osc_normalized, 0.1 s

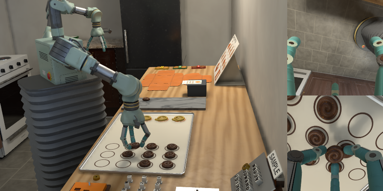R 49 -690 56, 0 0 -100, -67 74 0, 40, tips 0 -28 146, 24 14 146, -24 14 146. L 441 440 247, 0 0 -100, 0 -100 0, 142, tips 0 82 147, 71 -41 147, -71 -41 147. Base. Camera -541 -1781 651, 49 82 -31, 85 -53 -7

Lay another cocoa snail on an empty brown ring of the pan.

[-0.107, -0.044, -0.033, 0.000, 0.000, 0.000, 0.65, 0.000, 0.000, 0.000, 0.000, 0.000, 0.000, 0.000, 0.000, 0.000, 0.000, 0.000, 0.000, 0.000, 0.000, 0.000, -1.00, 0.000, 0.000, 0.000, 0.000, 0.000, 0.000, 0.000, 0.000, 0.000, 0.000, 0.000, 0.000]
